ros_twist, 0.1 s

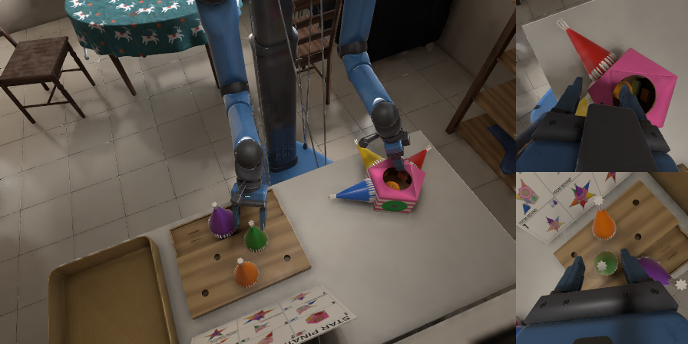R 479 -323 182, 45 -25 -86, -48 -88 0, 66. L 424 229 122, 21 35 -91, 87 -50 0, 70. Base. Camera 900 -361 1094, -53 11 -84, 35 93 -10

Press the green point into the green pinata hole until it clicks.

right_twist: {linear: {x: 0.005, y: 0.002, z: -0.167}, angular: {x: 0.00, y: 0.01, z: 0.04}}
right_gripper: {position: 0.066}
left_twist: {linear: {x: 0.000, y: 0.001, z: -0.085}, angular: {x: 0.00, y: 0.01, z: -0.04}}
left_gripper: {position: 0.070}
cmd_vel: {linear: {x: 0.000, y: 0.000}, angular: {z: 0.00}}
